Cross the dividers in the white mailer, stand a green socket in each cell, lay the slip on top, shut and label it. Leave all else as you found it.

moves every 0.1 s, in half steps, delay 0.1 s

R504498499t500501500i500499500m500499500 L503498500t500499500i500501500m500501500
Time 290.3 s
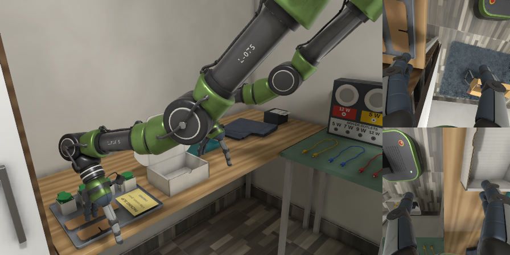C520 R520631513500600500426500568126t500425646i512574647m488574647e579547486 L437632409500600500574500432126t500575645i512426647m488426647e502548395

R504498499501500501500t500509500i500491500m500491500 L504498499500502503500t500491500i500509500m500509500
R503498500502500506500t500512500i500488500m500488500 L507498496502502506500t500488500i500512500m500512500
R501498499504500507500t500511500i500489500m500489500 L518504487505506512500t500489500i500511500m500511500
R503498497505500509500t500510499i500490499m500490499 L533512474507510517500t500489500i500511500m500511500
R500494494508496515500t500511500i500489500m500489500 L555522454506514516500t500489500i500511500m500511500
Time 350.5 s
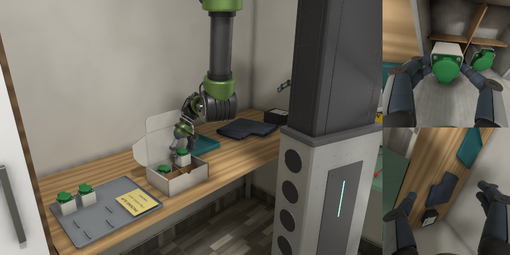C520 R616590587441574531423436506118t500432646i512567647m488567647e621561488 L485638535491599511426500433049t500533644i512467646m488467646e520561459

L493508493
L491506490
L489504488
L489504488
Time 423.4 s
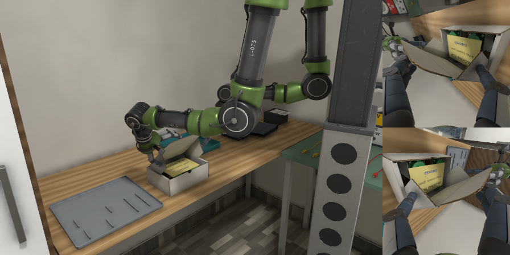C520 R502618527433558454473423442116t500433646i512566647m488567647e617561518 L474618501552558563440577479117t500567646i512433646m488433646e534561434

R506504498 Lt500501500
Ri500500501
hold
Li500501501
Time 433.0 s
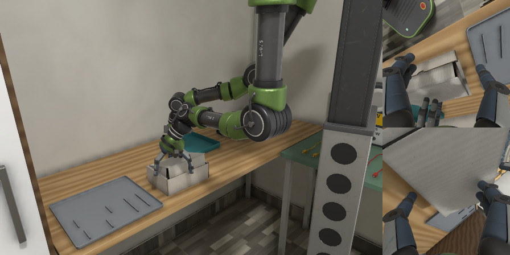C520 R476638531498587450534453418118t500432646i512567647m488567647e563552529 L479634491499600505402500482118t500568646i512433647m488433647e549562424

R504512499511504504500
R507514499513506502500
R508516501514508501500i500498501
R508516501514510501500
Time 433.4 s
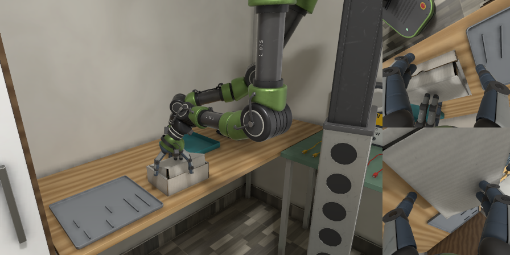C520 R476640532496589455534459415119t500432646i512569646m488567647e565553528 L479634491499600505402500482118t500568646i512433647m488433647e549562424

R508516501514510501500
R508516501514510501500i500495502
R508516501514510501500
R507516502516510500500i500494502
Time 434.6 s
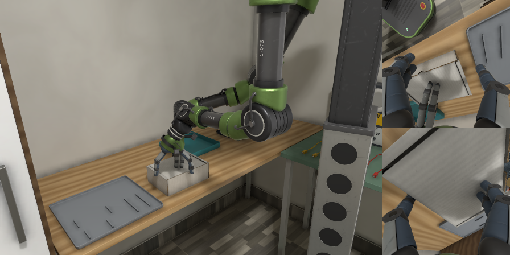C520 R478646533491596474523476406121t500432646i512572645m488568646e566554525 L479634491499600505402500482118t500568646i512433647m488433647e549561425

Ri500487504
Ri500488504
Ri500488503
hold
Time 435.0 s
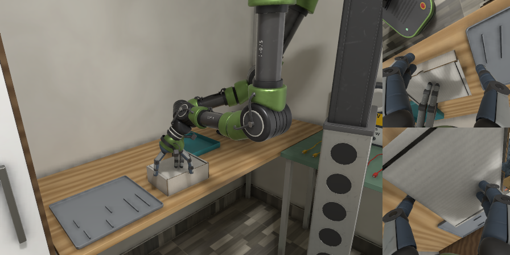C520 R478645532492595471524473407119t500432646i512568646m488567646e567554525 L479634491499600505402500482118t500568646i512433647m488433647e549562424

R501494501
R501476504i500489503
R500450506
R502422509501502501500
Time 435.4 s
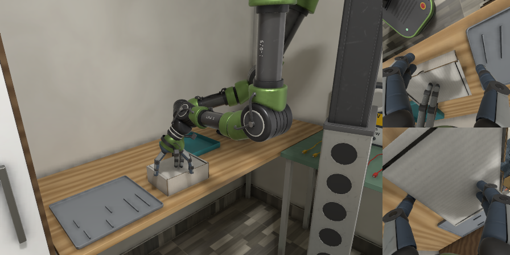C520 R478644533492595471524474407115t500432646i512561648m488567647e568554525 L479634491499600505402500482118t500568646i512433647m488433647e549562424

R512404516500506503500t500506500i500498498m500494500 L499492501500498500500t500494500i500505500m500505500
R538412533497516505500t500512500i500495497m500488500 L493474507499490501500t500488500i500512500m500511500
R566432554495528510500t500512500m500488500 L478448514499480501500t500488500m500511500
R595456574492540512500t500511500i500491499m500488500 L463416525496468501500t500489500i500511500m500511500
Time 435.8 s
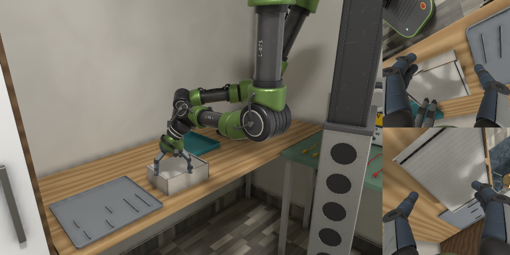C520 R480630536488595471520474406099t500440646i512554647m488559647e577558525 L478633492499600505402500479102t500560646i512441647m488441647e548562426

R612472585491546516500t500511500i500488500m500488500 L451392532494458502500t500489500i500511500m500511500
R621480591489550518500t500511500i500488500m500488500 L445376538493452501500t500489500i500511500m500511500
R623482591490552519500t500511500i500488500m500488500 L441370539491450502500t500489500i500511500m500511500
R623482591492552518500t500511500i500488500m500488500 L441370539493450501500t500489500i500512500m500511500
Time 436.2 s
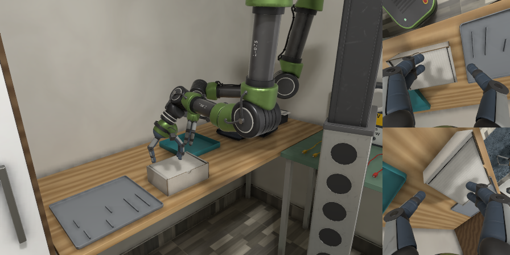C520 R497625549473592471499470405073t500453646i512542647m488545647e597561524 L470616497497600502409498459077t500547646i512453647m488453647e540561436

R622484590492552518500t500512500i500488500m500488500 L443376535494452502500t500488500i500512500m500512500
R622484590492552518500t500512500i500488500m500488500 L453396528494458502500t500488500i500512500m500512500
R622484590492552518500t500512500i500488500m500488500 L465420521496468501500t500488500i500512500m500512500
R622484590492552518500t500513500i500488500m500488500 L479452513t500498500i500502500m500502500
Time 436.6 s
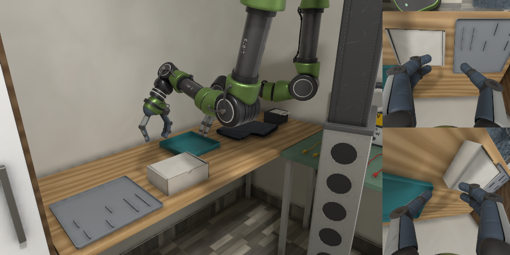C520 R515623564456587477476464410046t500467646i512528647m488531647e612561517 L462598502496600498422495437049t500533646i512467647m488467647e530558449

R624484588492552518500t500513500i500495500m500488500 Lt500495499i500505499m500504499
R621484588492552518500t500506500i500495500m500495500 Lt500496500i500505500m500505500
R621482588492552518500t500505500i500496500m500495500 Lt500496499i500503499m500504499
R621482588492552518500t500503499i500496499m500498499 Lt500499500i500501500m500501500
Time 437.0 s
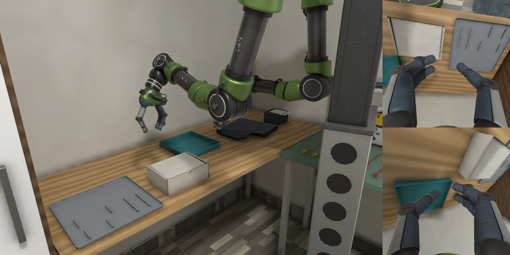C520 R534620579442581486456456422023t500479646i512520647m488520647e616560508 L460593503496600497426495433037t500527645i512473647m488473647e528557451

R621484588492552518500t500502500i500499500m500499500 Lt500498500i500501500m500501500
R621484588492552518500t500501500i500499500m500498500 Lt500495499i500504499m500503499
R619484589491552516500 Lt500499500i500500501m500501500
R619484589491554516500 Li500501500m500501500
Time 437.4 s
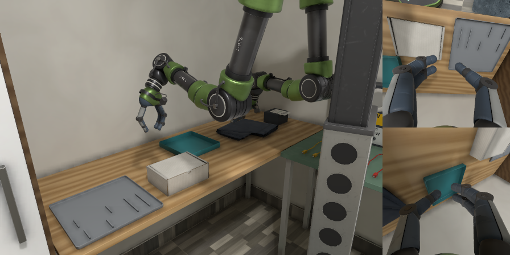C520 R552617594433574500441446439019t500482646i512517647m488518647e611559503 L460594503496600497426495433031t500524645i512476646m488475646e528557451

R619484589491552516500
R621484588492552518500
R619484589492552518500
R621484588492552518500
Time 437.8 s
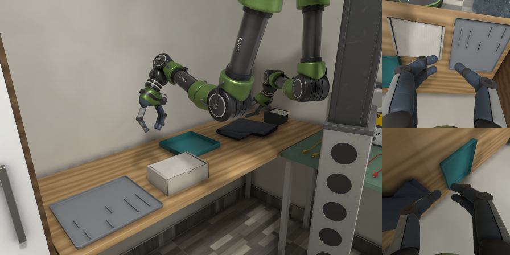C520 R571615609428567516433437461018t500482646i512517647m488517647e605561507 L460594503496600497426495433033t500525645i512475646m488475646e528557451

R619484589491554516500
R619482589491552516500
R618482588491552516500
R618482588491552516500
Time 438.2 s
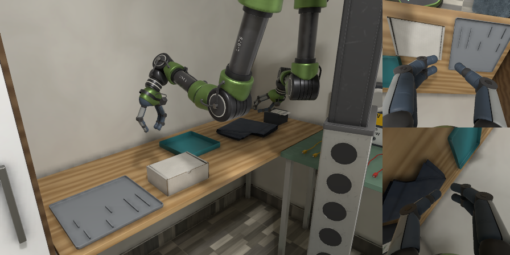C520 R589612624429561534431429484018t500482646i512517647m488517647e604562518 L460594503496600497426495433033t500525645i512475646m488475646e528557451

R618482588491552516500
R618482588492552518500
R618482588492552518500
R617482586492552518500
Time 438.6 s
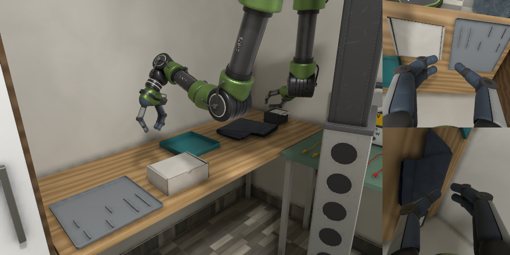C520 R608610639435557550437422506018t500482646i512517647m488517647e607561531 L460594503496600497426495433033t500525645i512475646m488475646e528557451

R617482586489554518500
R617480586489554518500
R616480589489554518500
R616480589492552518500
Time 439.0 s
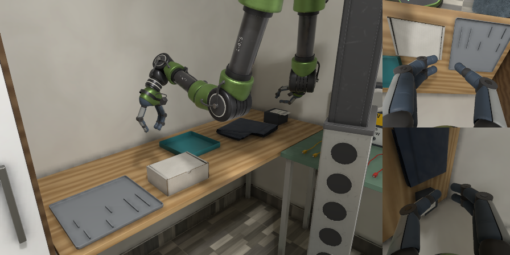C520 R626607653446554564451418528018t500482646i512517647m488517647e615558545 L460594504496600497426495433033t500525645i512475646m488475646e528557451

R615480588492552518500
R612482585491550516500
R604482579492546515500
R585484563492538512500
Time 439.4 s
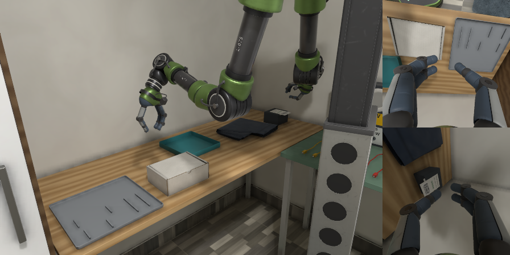C520 R645605668460553575469415543018t500482646i512517647m488517647e623552559 L460594504496600497426495433033t500525645i512475646m488475646e528557451

R562486546495530510500
R535490525
R516494509
L500498494500498500500
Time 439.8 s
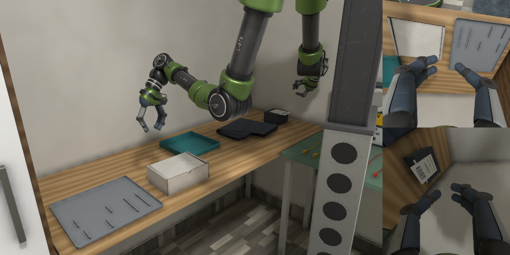C520 R655603676469553579481415549018t500482646i512517647m488517647e628548565 L460594504496600497426495433033t500525645i512475646m488475646e528557451

hold
hold
hold
L501500499
